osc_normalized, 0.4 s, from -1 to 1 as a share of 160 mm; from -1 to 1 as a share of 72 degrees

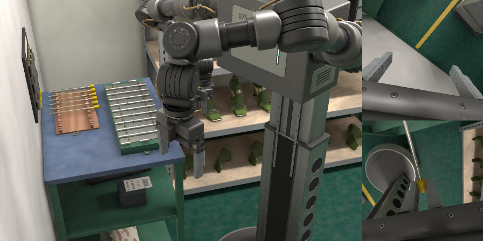R -11 -389 44, 0 0 -100, -44 -90 0, 15. L 599 186 415, 0 0 -100, 0 100 0, 110. Base. Camera 1184 882 1105, -54 -64 -54, -75 66 -2

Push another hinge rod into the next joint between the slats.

[0.416, -0.202, -0.003, 0.000, 0.000, 0.000, 0.87, 0.000, 0.000, 0.000, 0.000, 0.000, 0.000, -1.00, 0.000, 0.000, 0.000]
